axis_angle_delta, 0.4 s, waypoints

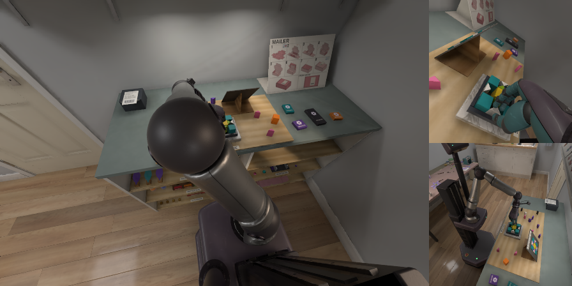R 484 40 910, 10 -1 -99, -6 -100 0, 10, tips 15 32 124, 24 56 126, 6 58 125, -10 42 59, -22 41 54. Base. Head -12 54. Camera 13 140 1418, 57 -12 -81, -20 -98 0

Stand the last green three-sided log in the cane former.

position: 0.0 0.0 1.3; gripper: 1.0; thumb: 0.0 0.2 0.0; index: 0.0 0.3 0.0; middle: 0.0 0.0 0.0; ring: 0.0 0.0 0.3; little: 0.0 0.0 0.3
base: 0.0 0.0 0.0
